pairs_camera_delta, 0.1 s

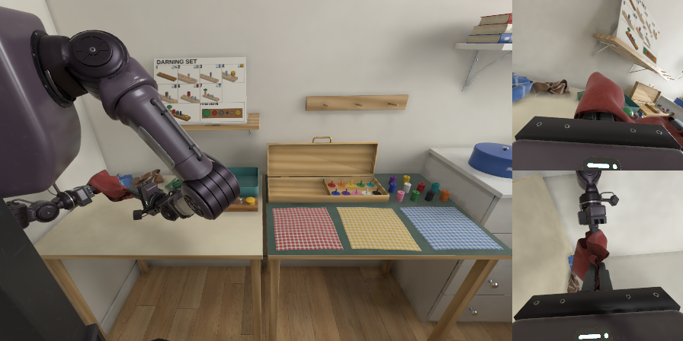R -449 76 857, -87 -22 44, -2 -88 -48, 5. L -602 46 937, 49 -43 76, 81 -11 -58, 4. Base. Camera 1482, -2 -88 -48

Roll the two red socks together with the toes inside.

R: position x=-3 y=+0 z=+1 rotation rx=+0.1 ry=+0.0 rz=+0.0 grip=-5 | L: position x=+0 y=+1 z=+0 rotation rx=-4.8 ry=+4.0 rz=-7.2 grip=-4 | base forward=+0 left=+0 turn_left=+0.0
